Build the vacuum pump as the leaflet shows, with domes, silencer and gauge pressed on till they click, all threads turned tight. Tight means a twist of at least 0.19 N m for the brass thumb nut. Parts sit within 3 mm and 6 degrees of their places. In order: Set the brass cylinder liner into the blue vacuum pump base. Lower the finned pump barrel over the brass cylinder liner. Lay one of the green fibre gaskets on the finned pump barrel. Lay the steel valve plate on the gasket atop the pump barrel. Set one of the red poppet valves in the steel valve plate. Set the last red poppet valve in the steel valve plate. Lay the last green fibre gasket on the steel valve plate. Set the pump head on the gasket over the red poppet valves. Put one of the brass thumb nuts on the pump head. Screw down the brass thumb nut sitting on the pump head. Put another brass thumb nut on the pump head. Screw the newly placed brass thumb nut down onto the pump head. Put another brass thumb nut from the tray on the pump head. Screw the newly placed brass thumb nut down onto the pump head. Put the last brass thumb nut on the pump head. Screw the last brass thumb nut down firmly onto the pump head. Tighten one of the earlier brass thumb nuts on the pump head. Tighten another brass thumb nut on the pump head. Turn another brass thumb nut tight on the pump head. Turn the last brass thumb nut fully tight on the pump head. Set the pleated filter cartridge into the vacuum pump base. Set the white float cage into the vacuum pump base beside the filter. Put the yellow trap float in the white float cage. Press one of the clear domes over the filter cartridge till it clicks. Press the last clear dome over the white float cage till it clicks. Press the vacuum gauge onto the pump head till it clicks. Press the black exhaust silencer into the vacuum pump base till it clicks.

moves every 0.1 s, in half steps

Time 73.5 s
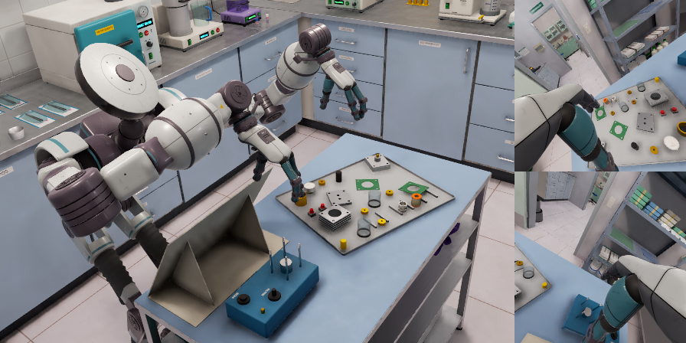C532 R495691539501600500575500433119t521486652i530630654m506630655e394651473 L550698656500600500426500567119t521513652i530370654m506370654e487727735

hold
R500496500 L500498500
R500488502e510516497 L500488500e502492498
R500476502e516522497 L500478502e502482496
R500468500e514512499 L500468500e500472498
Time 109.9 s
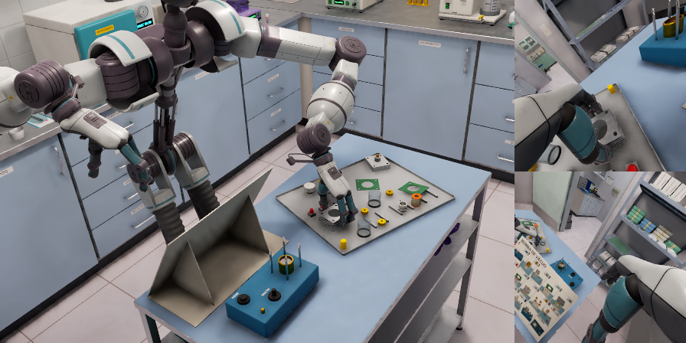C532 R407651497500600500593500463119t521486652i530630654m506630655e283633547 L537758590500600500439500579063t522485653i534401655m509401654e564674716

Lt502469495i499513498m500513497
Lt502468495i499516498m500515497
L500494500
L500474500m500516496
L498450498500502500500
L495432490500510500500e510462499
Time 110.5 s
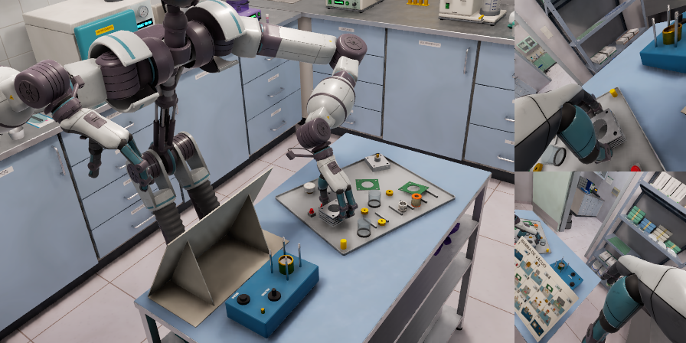C532 R407651497500600500593500463119t521486652i530630654m506630655e283633547 L536751590500600500440500580062t522484653i534402655m509401655e564672717

L489428483500520500500e512456495
L484444475500530500500e511462491
L482470471500536502500e509474487
L482478467500538502500e507476482
L482480469500538500500e507478478
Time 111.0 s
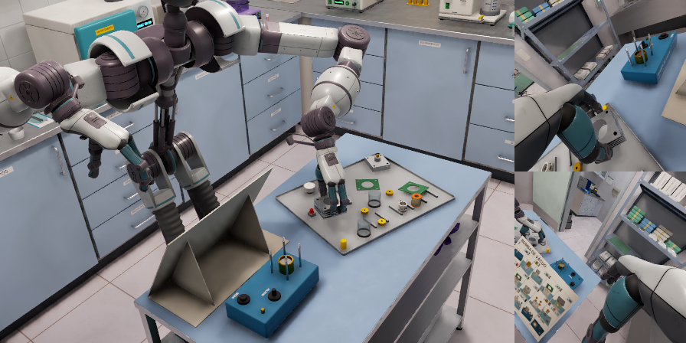C532 R407651497500600500593500463119t521486652i530630654m506630655e283633547 L532741583500600500464500593062t522484653i534402655m509401654e567663714

L482478467500538500500e508474476
L480484469500538502500e508476472
L480478467498538502500e508472470
L480482471500538502500e508472468
L482478469500538500500e506470464
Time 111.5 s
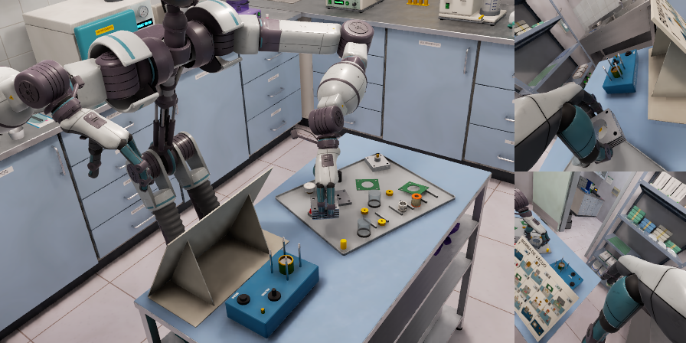C532 R407651497500600500593500463119t521486652i530630654m506630655e283633547 L527736574500600500503500600062t522484653i534402655m509401654e569656706

L482480469500538500500e505470460
L480482469500538502500e505472458
L480480469500538502500e505474458
L482480469500538500500e503480456
L482480469500538500500e499486454
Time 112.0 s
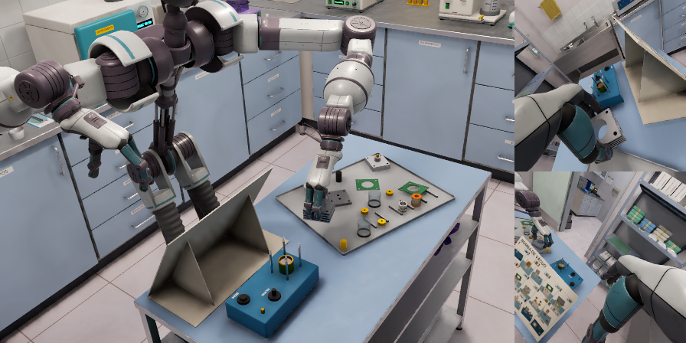C532 R407651497500600500593500463119t521486652i530630654m506630655e283633547 L522731565500600500538500592062t522484653i534402655m509401654e570649694

L480480469500538502500e497494454
L480480469500538502500e497500454
L480482469500538500500e495506452
L480480469500538500500e493510449
L482478467500538500500e492510447
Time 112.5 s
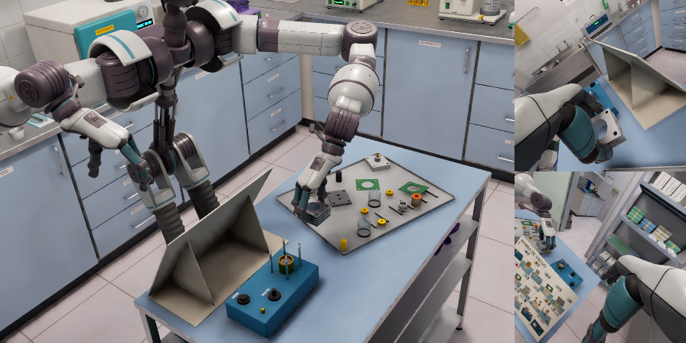C532 R407651497500600500593500463119t521486652i530630654m506630655e283633547 L516726557499600500568500573062t522484653i534402655m509401654e569650681

L480484469500538500500e490512445
L480480469500536500500e488508443
L482480469500536500500e486506441
L482482469500538500500e484506439
L480480469500538500500e482506437
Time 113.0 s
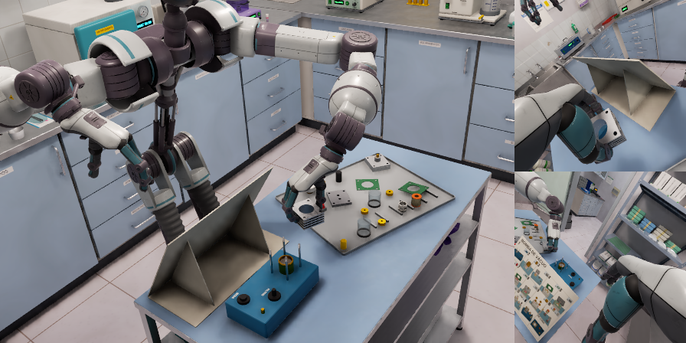C532 R407651497500600500593500463119t521486652i530630654m506630655e283633547 L511721548499600500590501544062t522484653i534402655m509402654e566652666

L480482469500538500500e478504434
L480486469500538498500e477502432
L480486469500538498500e475500432
L480490469500538500500e471502432
L482490467500536500500e469498432
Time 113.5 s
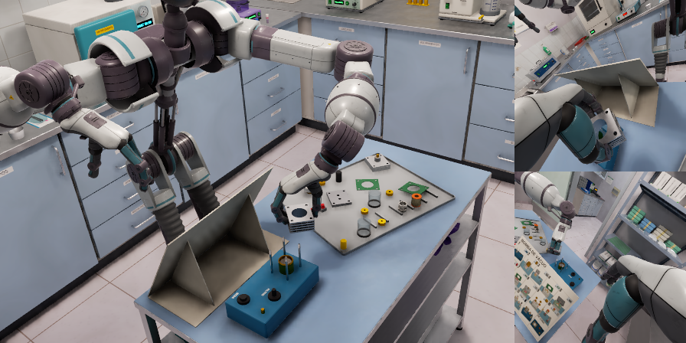C532 R407651497500600500593500463119t521486652i530630654m506630655e283633547 L506718540499600499600501510062t522484653i534402655m509402654e559654648

L482494469500536498500e465498431
L480500471500538498500e463500431
L480496469500538498500e459496431
L480498469500536498500e457498431
L480498467500536500500e454494433
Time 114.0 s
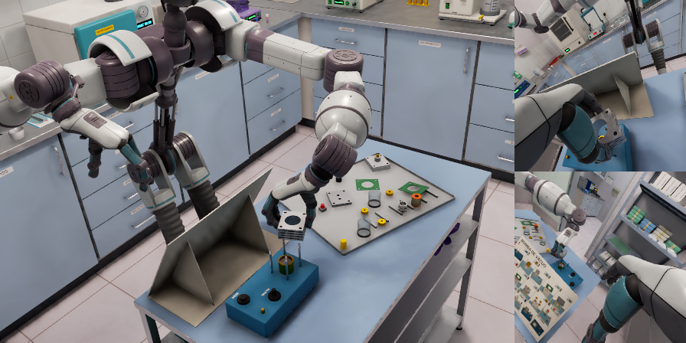C532 R407651497500600500593500463119t521486652i530630654m506630655e283633547 L501718531499600499597501474062t522484653i534402655m509402654e549654630

L480500469500538500500
L480500469500538498500
L480502471500536498500
L482504473500534498500
L485504479500526498500
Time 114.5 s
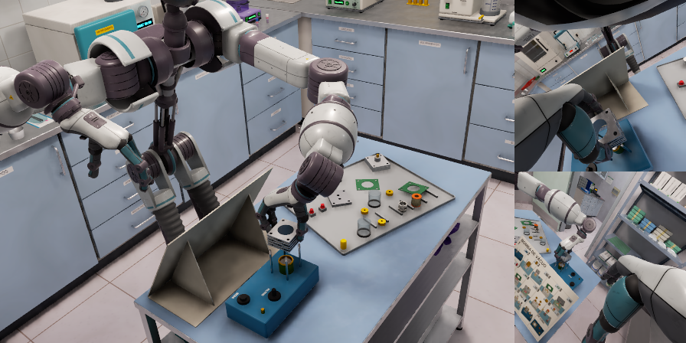C532 R407651497500600500593500463119t521486652i530630654m506630655e283633547 L496719523499600500583501444062t522484653i534402655m509402654e535654613

L491502485500518498500
L496504494e485492485
L500504498e496494496
L502502500e500498500
L500502502e502502500
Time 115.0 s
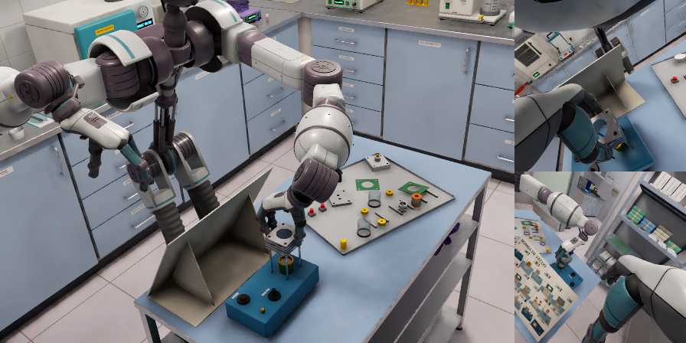C532 R407651497500600500593500463119t521486652i530630654m506630655e283633547 L495721522499600500579501439062t522484653i534402655m509402654e531653609

L498498500
L498500500
hold
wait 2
L500502502500500498500
L498506502
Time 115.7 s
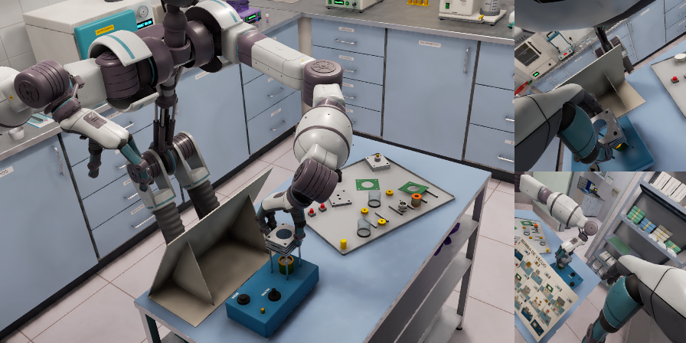C532 R407651497500600500593500463119t521486652i530630654m506630655e283633547 L495721522500600500580500439062t522484653i534402655m509402654e531653609

L498510502
L500510500
L500508500
L500508500
L500510500
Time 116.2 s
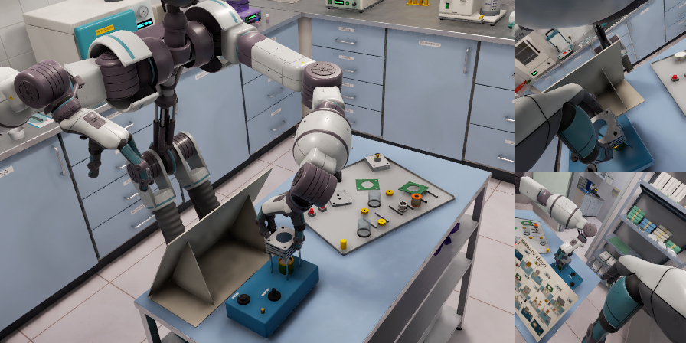C532 R407651497500600500593500463119t521486652i530630654m506630655e283633547 L495724522500600500579500439062t522484653i534402655m509402654e531655609

L500510500
L500508500t503469494m498516496
L500508500
L498508500
L498508500
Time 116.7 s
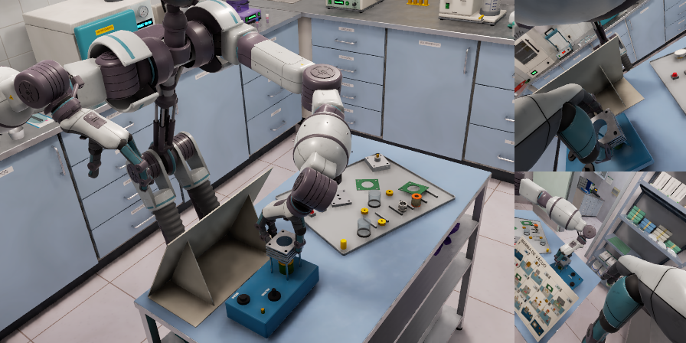C532 R407651497500600500593500463119t521486652i530630654m506630655e283633547 L495727522500600500580500439062t522484653i534402655m508402654e530657609

L500510500
L500510502
L500510502e502498500
L500508500
L500508500
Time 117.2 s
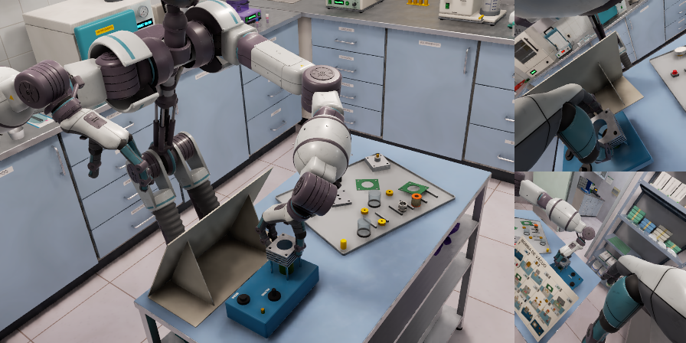C532 R407651497500600500593500463119t521486652i530630654m506630655e283633547 L495730522500600500580500439062t522484653i534402655m508402654e530658609

L500510500
L500510500
L500510500
L500508500
L500508500
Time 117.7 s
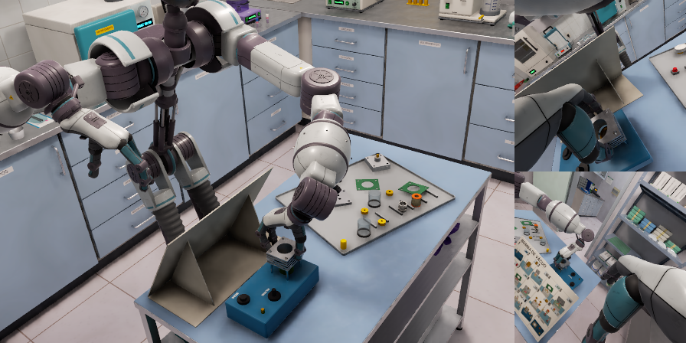C532 R407651497500600500593500463119t521486652i530630654m506630655e283633547 L495734522500600500579500439062t523484653i534402655m508402654e529660608

L500508500t501469494m500515497
L500508500
L500510502
L500510500
L500510500
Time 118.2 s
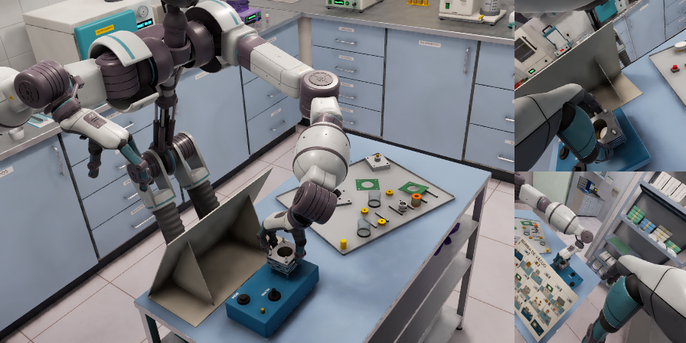C532 R407651497500600500593500463119t521486652i530630654m506630655e283633547 L495737522500600500580500439062t522484653i534402655m508401655e528662608

L500508500
L500508502
L500508500498500500500
L500510500
L500510500
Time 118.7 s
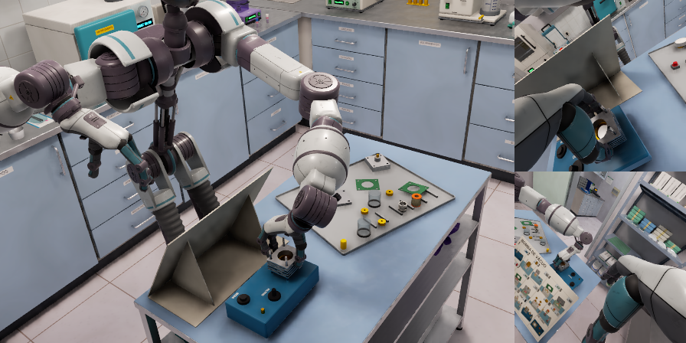C532 R407651497500600500593500463119t521486652i530630654m506630655e283633547 L495740522500600499580499439062t522484653i534402655m508401655e528663609

L500508500
L500508500
L500510500e496498498
L500510502
L500508500
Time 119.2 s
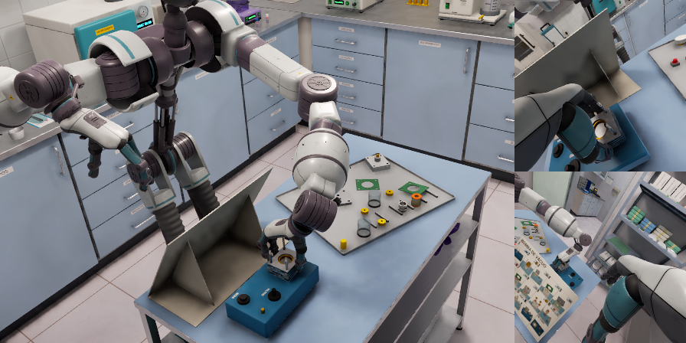C532 R407651497501600500593500463119t521486652i530630654m506630655e283633547 L495743522500600499579499439062t522484653i534402655m508401655e527664608

L500510500
L500504500
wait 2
L500498500
Lt500469494
hold
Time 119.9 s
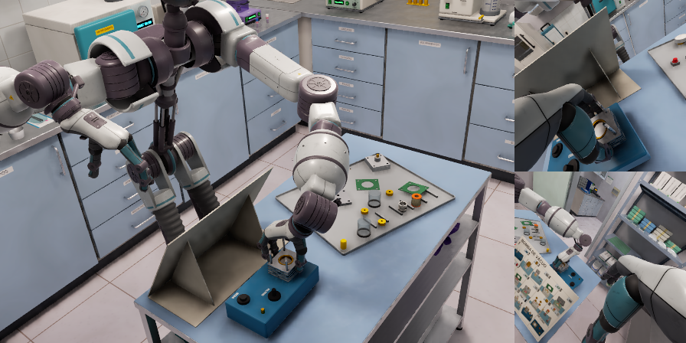C532 R407651497500600500593500463119t521486652i530630654m506630655e283633547 L495743522500600500580500439062t522484653i534402655m508401655e527665608

hold
hold
L500498500
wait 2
L500504500t501478497i500511499m500511498
L500506500t500494500i500503500m500503500
Lt500501500i500499500m500499500
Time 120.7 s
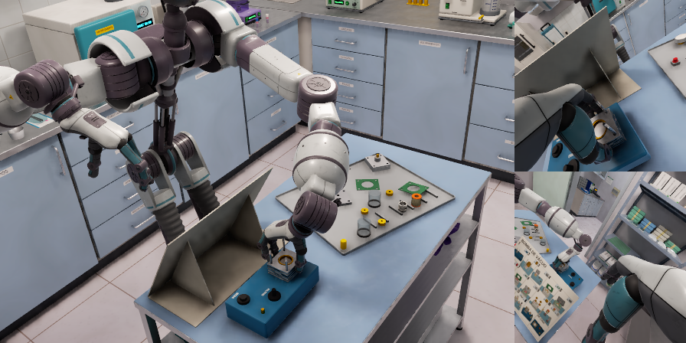C532 R407651497501600500593500463119t521486652i530630654m506630655e283633547 L495743522500600499580500439063t521485653i534401655m509401655e527665608

hold
L500506500i500499500m500499500
L500500500t500500499i500499500m500499500
L500476500t500503500i500497500m500497500
L500450500t500507500i500493500m500493500
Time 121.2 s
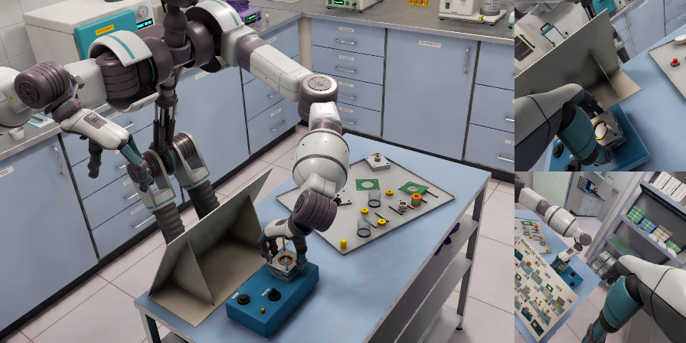C532 R407651497500600500593500463119t521486652i530630654m506630655e283633547 L495741522500600499579499439069t521488653i534398655m509398655e527664608

L500424500e516458503
L502410504t501503500i500496500m500497500e522450507
L519412519500494500500t501500500e540454527
L538432537500486500500e557468548
L560468554500478500500t500499500e571486573
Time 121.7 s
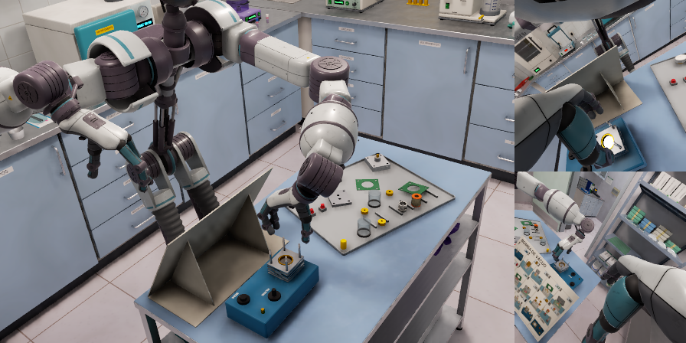C532 R407651497501600500593500463119t521486652i530630654m506630655e283633548 L500720527502600499583498445078t521492653i534393655m509393655e537653615

L573500569498474500500e576502589
L581518576498472502500e575512599
L579516574498474502500e567510601
L577520573500474502500e559512600
L575520571500472500500e551510600
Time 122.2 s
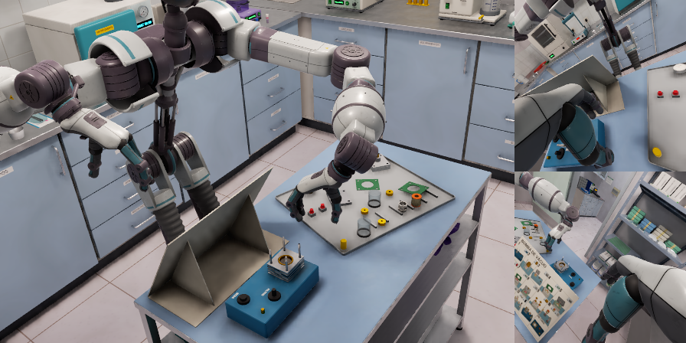C532 R407651497501600500593500463119t521486652i530630654m506630655e283633548 L521725547502600497595497468078t521491653i534393655m509393655e556655641

L577520571498472500500e545508601
L577520571498474500500e539508601
L577522573498474500500e533508601
L577522573498474502500e527508600
L577520571498472502500e523504600
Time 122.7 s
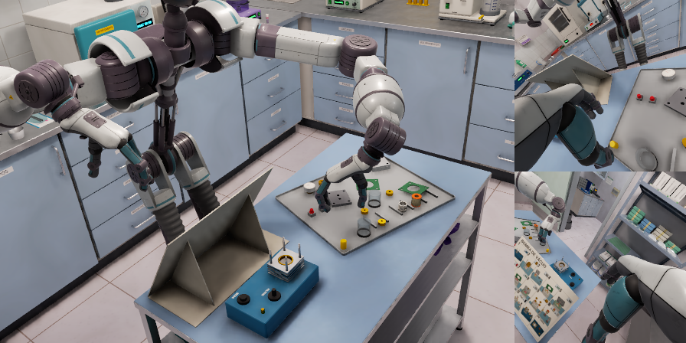C532 R407651497501600500593499463119t521486652i530630654m506630655e283633548 L542730566503600496600497493078t521491653i534393655m509393655e566657669

L575522571498474500500e517506597
L575520571498474500500e514506595
L577518571496474500500e510502593
L575522573496474500500e504504590
L577520571498472500500e500502586
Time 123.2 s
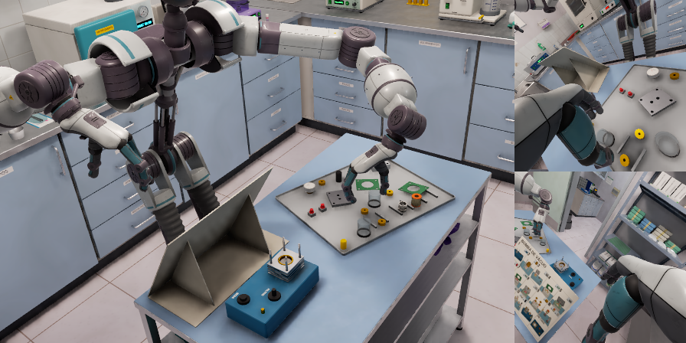C532 R407651497501600500593499463119t521486652i530630654m506630655e283633548 L563735586505600494598497518078t521491653i534393655m509393655e569658694

L577520571498472502500e499502580
L575524573498474502500e497504578
L577520571496474500500e493500576
L575520571496474500500e491500570
L575522571496474500500e490502563
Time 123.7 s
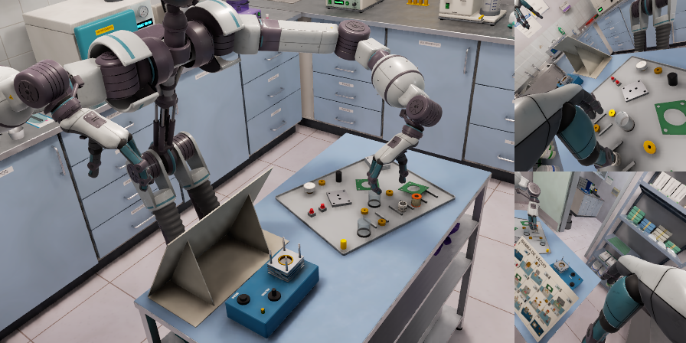C532 R407651497501600500593500463119t521486652i530630654m506630655e283633548 L584742605505600492591499543078t521491653i534393655m509393655e567658715

L575526571496474500500e488506559
L575528569496474500500e488506553
L573534569498474502500e489506545
L570538565498476502500e487510537
L562538558498478500500e490510529
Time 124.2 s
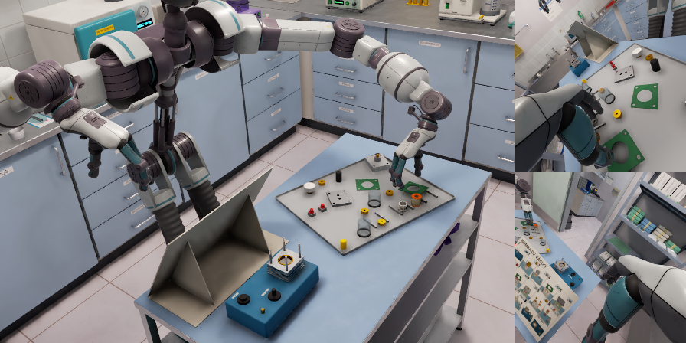C532 R407651497501600500593500463119t521486652i530630654m506630655e283633547 L604750624505599490578502563078t521491653i534393655m509393655e564661728

L543538541498484500500
L524532524498490500500
L511516509
hold
hold
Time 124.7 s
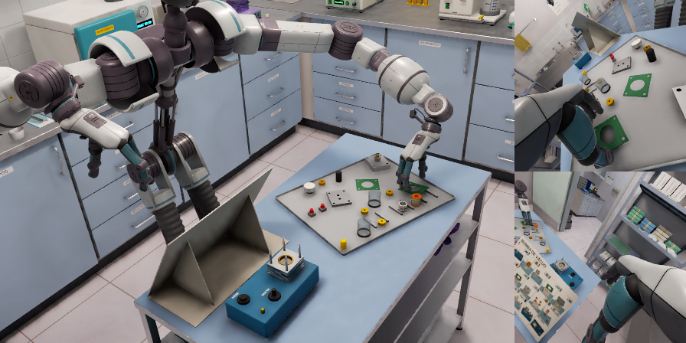C532 R407651497501600500593500463119t521486652i530630654m506630655e283633547 L609756628506599490574503567078t521491653i534393655m509393655e563663730

hold
L498510498502500498500t500497500i499502500m500502499
L496522496t500494500i499505500m500505499
L496526496t500491500i500508500m500508500
L500520500t500495500i500510500m500510500
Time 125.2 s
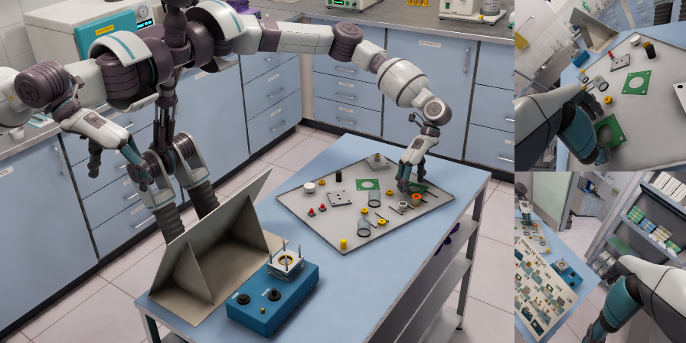C532 R407651497500600500593500463119t521486652i530630654m506630655e283633547 L608760628507599491574501567065t521485653i534399655m509399654e563665729

L500512500t500496500i500505500m500505500
Lt500497500i500505500m500504500
Lt500496500
Lt500496500i500502500
Lt500493499i500504499m500504499
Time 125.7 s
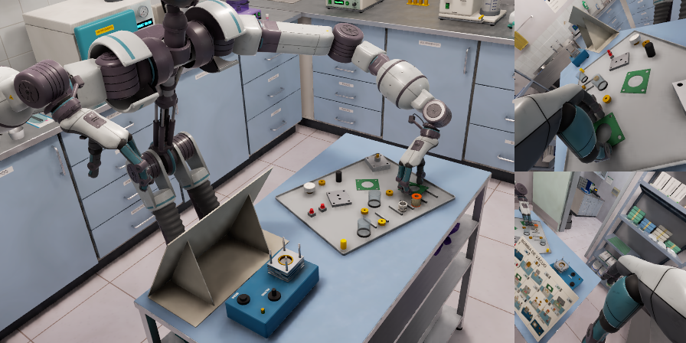C532 R407651497501600500593500463119t521486652i530630654m506630655e283633547 L608761628507599491574501567055t521480653i534405655m509405654e563665728

hold
L500500500500498500500t500496500i500504500
Lt500496500i500503500m500503500
Lt500495500i500503500m500504500
Li500503500
Lt501494499
Lt501493499i500502500m500505499
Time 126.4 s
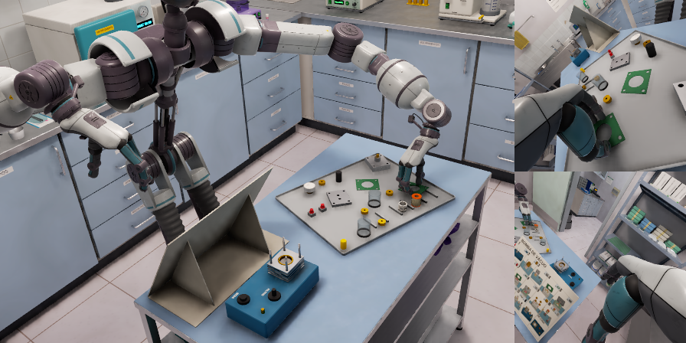C532 R407651497500600500593500463119t521486652i530630654m506630655e283633547 L608761628507599491573501568046t521476653i534411654m509407654e563665729

hold
Lt501494499m500504499
hold
Lt501495499
Li499501499
L500498500
L500478500i500501500
L500452500e501474512
L492426493500502500500e503464514
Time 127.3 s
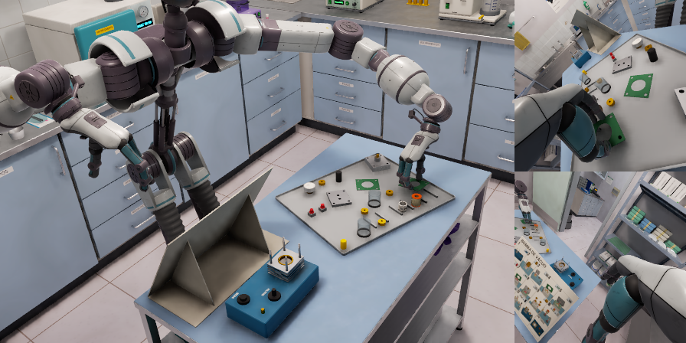C532 R407651497500600500593500463119t521486652i530630654m506630655e283633547 L608754628507599491573501568046t522476653i534411654m509407654e563663730

L481416483502506500500e503464510
L457434461502514500500e507478490
L438458440504522498500e510488469
L427478427506526498500e513496451
L423486425506528500500e516498441
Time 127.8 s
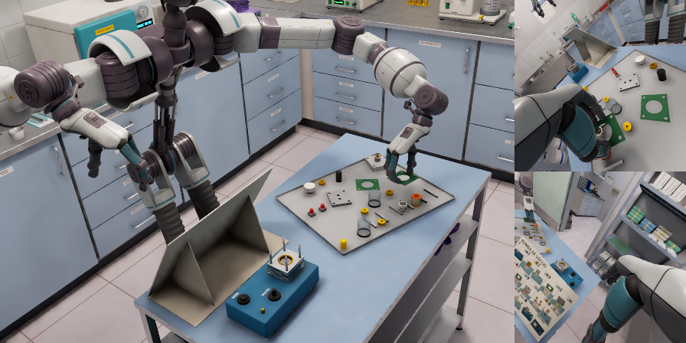C532 R407651497500600500593500463119t521486652i530630654m506630655e283632548 L593741614507599493584498554046t522476653i534411654m509407654e565657726

L423486425504528500500e514500441
L423486429504528498500e512502437
L423482429504526498500e511500433
L423482427504526500500e509498426
L421486426504528500500e505500420
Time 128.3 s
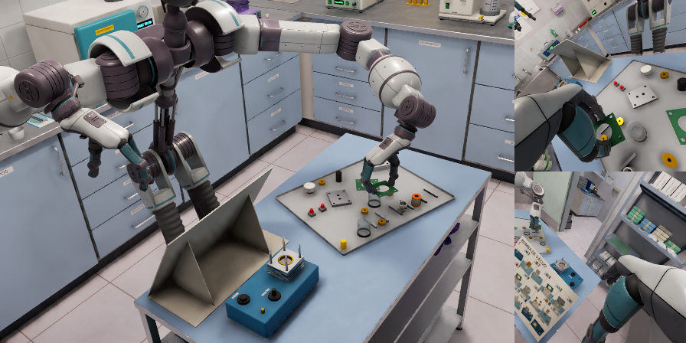C532 R407651497500600500593500463119t521486652i530630654m506630655e283633547 L572736594507600495595495531046t522476653i534411654m509407654e569657708

L423486427504528500500e504500416
L423486427504526500500e502500414
L423488429506526500500e498502410
L423482427504526500500e492498405
L423482427504528500500e489496403
